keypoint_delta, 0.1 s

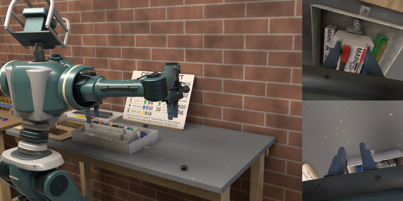R 83 425 1503, 0 100 0, -59 0 -81, 30. L -311 484 1697, -1 100 -1, 58 1 81, 44. Base. Camera 569, -1 23 97, 100 3 0

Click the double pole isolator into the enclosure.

R500500500 L500512500495500493505500507 B500500500
